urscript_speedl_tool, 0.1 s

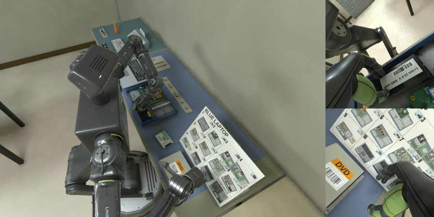R 113 841 262, -1 100 0, 76 0 65, 56, tips 15 11 124, 24 82 126, 6 83 125, -10 40 66, -22 39 60. L -150 880 731, 0 100 0, 89 0 45, 29, tips 16 -26 124, 24 -70 125, 6 -71 125, -10 -40 63, -21 -39 57. Base. Camera 1737, -2 77 64, 100 2 0

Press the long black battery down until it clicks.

speedl(in_tool([0.000, 0.000, 0.000, 0.00, 0.00, 0.00]), a=5) # right
rq_move(105) # right
set_thumb([0.000, 0.000, 0.000]) # right
set_index([0.000, 0.000, 0.000]) # right
set_middle([0.000, 0.000, 0.000]) # right
set_ring([0.000, 0.000, 0.000]) # right
set_little([0.000, 0.000, 0.000]) # right
speedl(in_tool([0.003, 0.006, -0.025, 0.02, -0.06, 0.00]), a=5) # left
rq_move(130) # left
set_thumb([-0.002, 0.107, 0.001]) # left
set_index([-0.008, -0.095, 0.001]) # left
set_middle([0.000, -0.094, 0.000]) # left
set_ring([0.001, 0.005, 0.009]) # left
set_little([-0.003, 0.001, 0.013]) # left
set_base([0.000, 0.000, 0.00])
